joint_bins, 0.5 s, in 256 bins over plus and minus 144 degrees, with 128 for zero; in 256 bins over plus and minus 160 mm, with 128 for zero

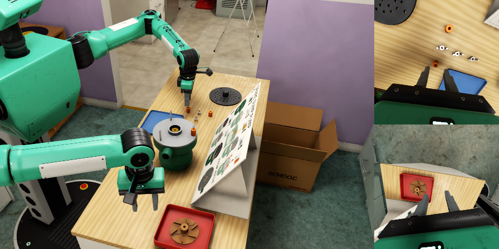R joints 112 33 -109 79 -71 86 -78, 687 -215 180, 1 0 -100, -86 -50 -1, 42. L joints 101 75 -104 113 91 -86 57, 497 423 67, 0 0 -100, 32 -95 0, 36. Torso joints 604. Base. Camera 1014 -631 873, -34 70 -63, 89 45 1

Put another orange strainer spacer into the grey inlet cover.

128 128 128 128 128 128 128 98 127 128 128 128 127 128 128 84 128 128 128 128
